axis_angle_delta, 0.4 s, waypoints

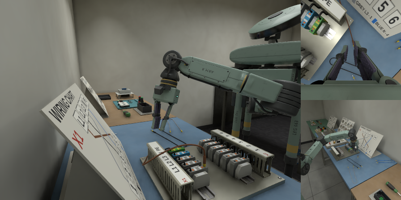R 769 -208 100, 28 -4 -96, 27 -95 12, 16. Base. Camera 1168 170 307, -67 -72 -19, -73 69 -2

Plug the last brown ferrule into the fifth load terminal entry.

position: -0.4 -3.0 -4.4; rotation: 0.00 0.73 0.68 23.1
